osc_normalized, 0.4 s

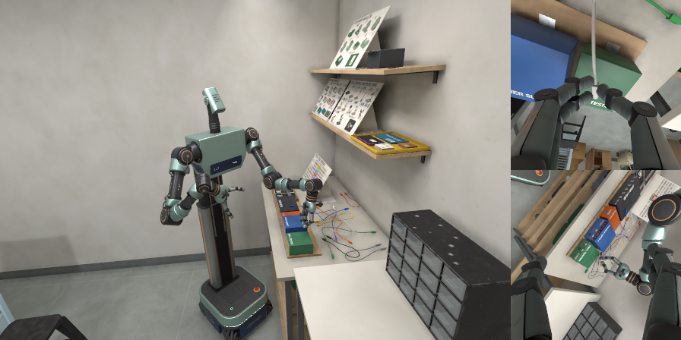R 364 -129 1166, 1 71 -70, -23 69 69, 126, tips 0 -75 146, 12 74 147, -12 74 147. L 566 187 968, -9 -19 -98, 93 -37 -1, 3, tips 0 9 145, 12 -10 147, -12 -11 146. Base. Camera 1375 -833 1800, -72 60 -35, 66 74 -8

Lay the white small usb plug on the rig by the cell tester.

[0.000, -0.002, 0.000, 0.000, 0.000, 0.000, -1.00, 0.000, 0.000, 0.000, 0.000, 0.000, 0.000, 0.000, 0.000, 0.000, -0.045, -0.187, -0.200, 0.014, 0.054, 0.039, 1.00, 0.000, 0.000, 0.000, 0.000, 0.000, 0.000, 0.000, 0.000, 0.000, 0.000, 0.000, 0.000]
